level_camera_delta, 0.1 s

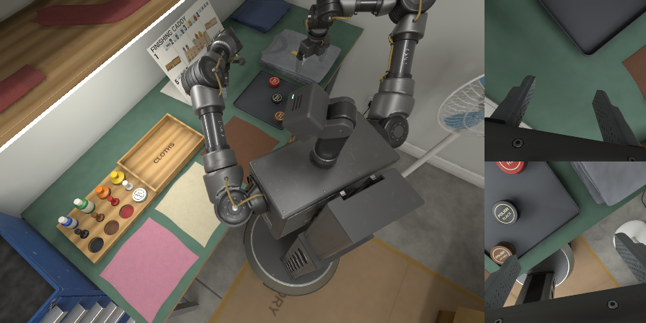R 248 767 833, 0 100 0, 85 0 53, 110. L -111 873 813, 0 100 0, 3 0 -100, 68. Base. Camera 958, -4 89 45, 100 4 0

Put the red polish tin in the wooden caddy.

R500500500500500500500 L500500500 B500500433
